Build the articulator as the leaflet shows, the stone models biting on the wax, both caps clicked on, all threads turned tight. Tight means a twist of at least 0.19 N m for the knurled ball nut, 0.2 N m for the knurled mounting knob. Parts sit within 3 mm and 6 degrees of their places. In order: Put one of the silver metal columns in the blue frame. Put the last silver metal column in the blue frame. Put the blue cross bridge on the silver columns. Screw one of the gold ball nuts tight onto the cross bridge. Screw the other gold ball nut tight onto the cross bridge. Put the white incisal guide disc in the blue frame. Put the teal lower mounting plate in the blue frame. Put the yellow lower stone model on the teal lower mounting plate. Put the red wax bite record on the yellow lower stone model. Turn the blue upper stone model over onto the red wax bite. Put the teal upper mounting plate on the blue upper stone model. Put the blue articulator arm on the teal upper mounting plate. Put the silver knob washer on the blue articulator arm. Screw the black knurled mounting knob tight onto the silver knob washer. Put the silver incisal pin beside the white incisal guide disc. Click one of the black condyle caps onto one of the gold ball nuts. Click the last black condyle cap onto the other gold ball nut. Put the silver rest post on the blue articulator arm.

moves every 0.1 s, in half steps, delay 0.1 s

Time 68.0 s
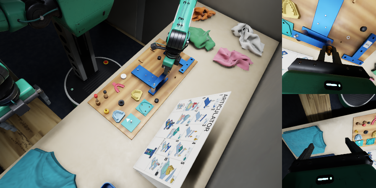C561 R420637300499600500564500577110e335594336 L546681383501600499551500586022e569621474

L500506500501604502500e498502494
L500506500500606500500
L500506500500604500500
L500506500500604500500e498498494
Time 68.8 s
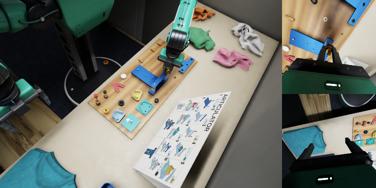C561 R420637300499600501564500577110e335594336 L547681383501600499588499452022e569622474

L497506500502606499500
L497506500502604499500
Re504496502 L496506501501604502500e499500496
L496506501501606502500
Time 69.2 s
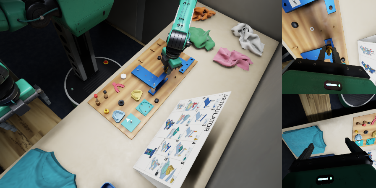C561 R420638300499600500564500577110e335594335 L547681383501600500530499405022e569623474

L496506501501606502500
L496506501501596502500e499504496
L497506503501562502500
L497506503501524502500
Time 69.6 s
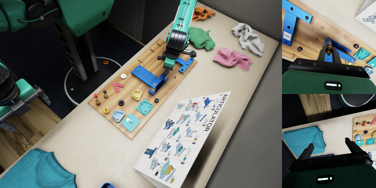C561 R420637300499600500564500577110e335594336 L547682383501600499460500408022e569623474

hold
hold
L497504503501528502500
L497504503501552502500
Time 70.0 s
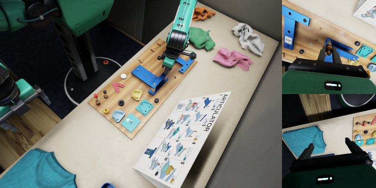C561 R420637300499600500564500577110e335593336 L547682383501600499454500411022e569623474

L497504503501540502500
hold
hold
hold
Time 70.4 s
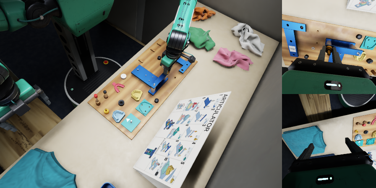C561 R420637300499600500564500577110e335593336 L547682383501600499435500424022e569623474

L497504503501520502500
L497504503501538502500
L497504503501528502500
L497504503500512500500
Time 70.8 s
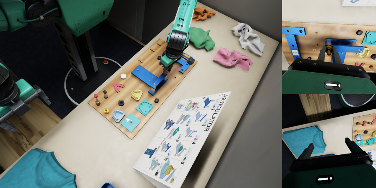C561 R420637300499600500564500577110e335593336 L547682383501600499424500435022e569623474

hold
hold
L497504503500502500511
hold
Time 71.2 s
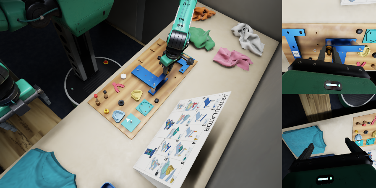C561 R420637300499600500564500577110e335593336 L547682383501600499424500436022e569624474

hold
L500502503500502500500
hold
hold
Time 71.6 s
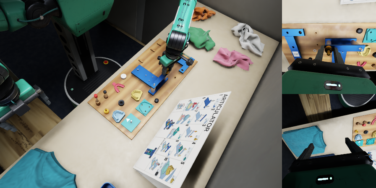C561 R420637300499600501564500577110e335593336 L546682383501600500423500437033e569624474

hold
R497514505500500500460 L500484503
R492532509500500500460 L500466503500498500500e500478500
R485560513500500500460 L501440507500490500500e500460503
R481582518500500500460e480554501 L503428516500480500500
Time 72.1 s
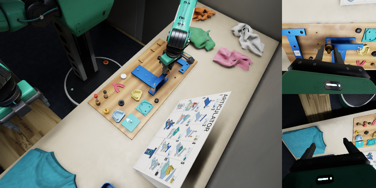C561 R420641301499600501564500577086e334596335 L546678383501600500423500436033e569622474

R489594525500498500473e484528506 L509452529500456500500
R502590530498494501500e493510501 L515484540500434500500
R523570533498490501500e510544481 L516506541500434500500
R540542532500486500500e523602462 L513506534500446500500
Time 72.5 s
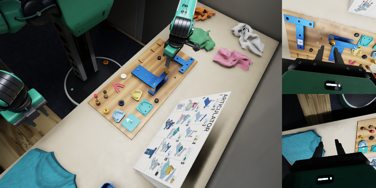C561 R418659305499600500563500578041e330603336 L548668388501600500446500416033e571615479

R546530530500486500500e538662452 L510506528500452500500
R550524531500486500500 L510504531500448500500
R566518539499482498500e588662458 L511504538500442500500
R581516544500478500500e596610459 L515504542500434500500
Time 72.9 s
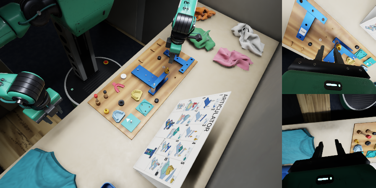C561 R427667311499600500554500584041e338631328 L551669394501600500483500401033e572615486

R590512545500476500500e602560459 L517502546500428500500
R592514548500476500500e601530462 L516502547500422500500
R592520548499476498500e595514467 L514502548500422500500
R591528547499476498500e591502471 L517502548500420500500
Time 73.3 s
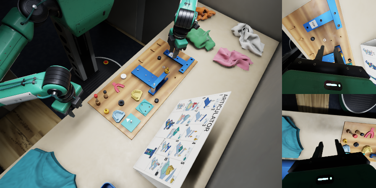C561 R446670321499600501539500592041e359647319 L554670404501600500536500407033e574615495

R584542545500476500500e579496476 L517502548500420500500
R575554539500480500500e566492482 L517502548500420500500
R558558532500484497500e549498490 L514502548500420500500
R539552522500488497500 L514500548500420500500
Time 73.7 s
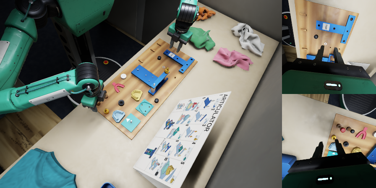C561 R465678330499600500523501597041e376647314 L558670414501600500582499443033e574615506

R524540514 L514500548500420500500
R515526508502496499500 L516502547500422500500
L514502545500422500500
R500504503 L512502542500430500500
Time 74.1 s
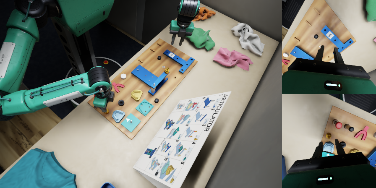C561 R471687333500600500516500599041e382650314 L561670424501600499600499499033e574615516

L510502534502442499500
L509502526502454499500e496494524
L504502517500470500500
L502500512500482500500
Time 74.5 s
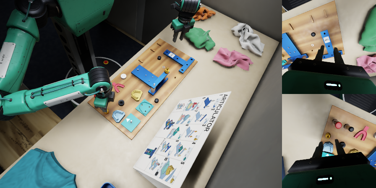C561 R471687333500600500516500599041e382650314 L564670431501600500591499542033e573615524

hold
hold
hold
hold
hold
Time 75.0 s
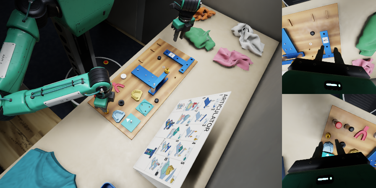C561 R471687333500600500516500599041e382650314 L564670432501600500587499549033e572615525

hold
R497502503
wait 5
R497512500
R497526500497502500500
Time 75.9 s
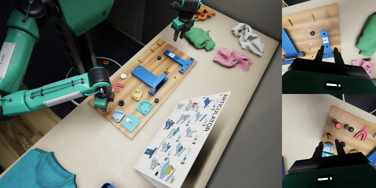C561 R471687333500600500516500599041e382650314 L564670432501600500587499549033e572615525

R494542499
R494552499
R493552498
R494542499
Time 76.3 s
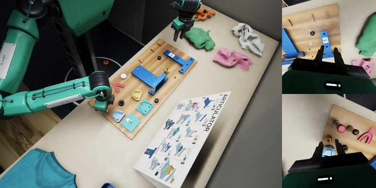C561 R470695333500600499517501599041e380652315 L564670432501600500587499549033e572615525

R497530500
R498520501
hold
R498504501
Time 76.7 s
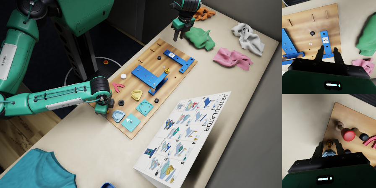C561 R470702332500600499517501599041e379655316 L564670432501600500587499549033e572615525

R498502501498502501460
hold
R500500503500500500500
hold
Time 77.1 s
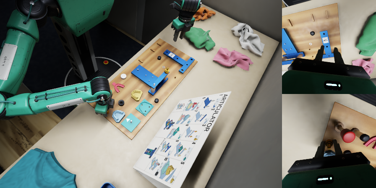C561 R470702333499600498518502598024e379655316 L564670432501600500587499549033e572615525

hold
hold
R500486500
R504470502500494500500
R522452513500476500500
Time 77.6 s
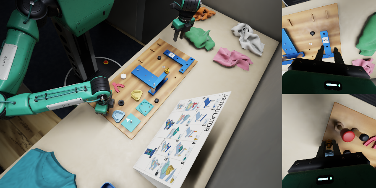C561 R470701333499600499518501598024e379654316 L564670432501600500587499549033e572615525

R540442524500458500500
R558452532498440501500
R570470538498430501500e589494494
R575476539500424500500
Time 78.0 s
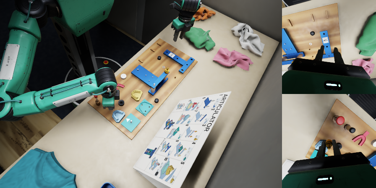C561 R478691337500600499488501599024e390653314 L564670432501600500587499549033e572615525

R576476541500422500500e592476498
R576476541500422500500e591464500
R576476538500422500500e590466505
R575476539500424500500
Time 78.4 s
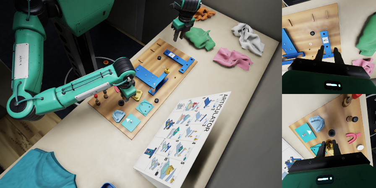C561 R495685345499600499436501577024e409648314 L564670432501600500587499549033e572615525

R575476539499424498500
R573476541499424498500
R573478541500424500500
R566480536500430500500
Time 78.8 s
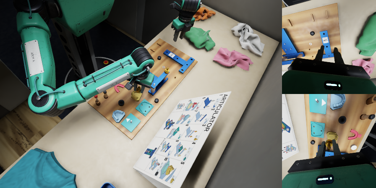C561 R511680353500600499405500530024e428644318 L564670432501600500587499549033e572615525

R560482531500436500500
R549488524499450498500
R537496519499464498500
R523506512500478500500
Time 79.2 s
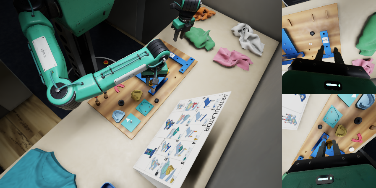C561 R523677359499600499401499488024e442640323 L564670432501600500587499549033e572615525

R511512507502490499500
R503510503
R498504501
hold
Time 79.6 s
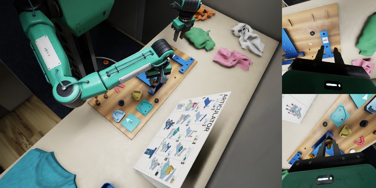C561 R528678362500600499403500474024e445641325 L564670432501600500587499549033e572615525

hold
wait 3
R500504500
R501510502501500502500
R501514502
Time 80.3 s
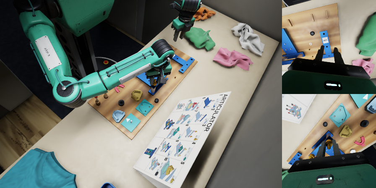C561 R529679362500600499403500474024e445641325 L564670432501600500587499549033e572615525

R498514501
R498512501
R497512500
hold
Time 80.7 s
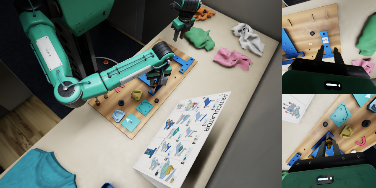C561 R529681362499600500403499474024e445642325 L564670432501600500587499549033e572615525

hold
hold
R497504500500516500500
R497504500500536500500
R497504500500566500500e501504502
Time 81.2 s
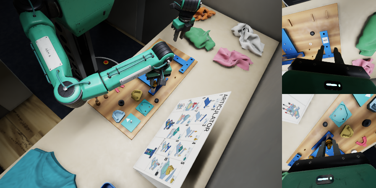C561 R529681362499600500402499478024e445643326 L564670432501600500587499549033e572615525

R497504500500594500500
R497504500500608500500
R497504500500610500500e502490499
R497502500500610500500e499482496
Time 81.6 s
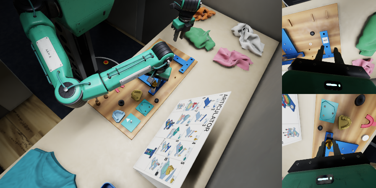C561 R529681362499600500404500529024e445645326 L564670432501600500587499549033e572615525

R497502500500610500500
R499502498500612500500
R499502498500610500500e504510505
R499502498499610498500e500488497
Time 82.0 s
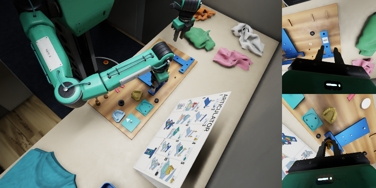C561 R529681362499600500465500594024e445644326 L564670432501600500587499549033e572615525

R499502498499612498500e499484496
R499502498500610500500
R499502498500608500500
R499502498500608500500e504510505
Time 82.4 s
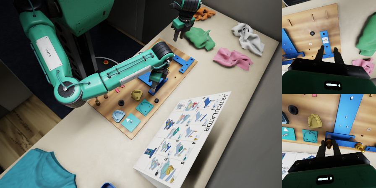C561 R529681362499600500545501590024e445643326 L564670432501600500587499549033e572615525

R499502498500610500500e500486497
R499502498500612500500e499484496
R499502498499610498500
R497502497500608500500
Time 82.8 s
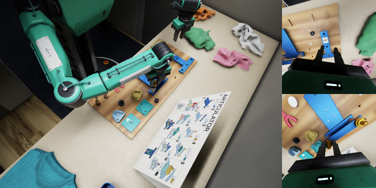C561 R529681362499600500596501529024e445643326 L564670432501600500587499549033e572615525

R497502497500610500500e504510505
R497502497500610500500
R497502497500604500500
R497502497500566500500
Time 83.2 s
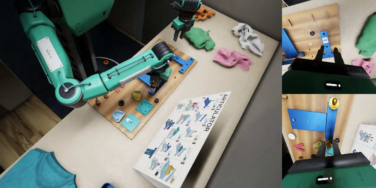C561 R529682362500600500587500451024e445646326 L564670433501600500587499549033e572615525

hold
hold
hold
R496502498500500500510
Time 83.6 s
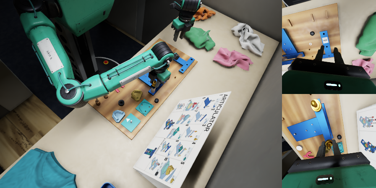C561 R529682362500600500570500428024e445647327 L564670432501600500587499549033e572615525

R496502498500500500508
hold
hold
R498500501500476500500
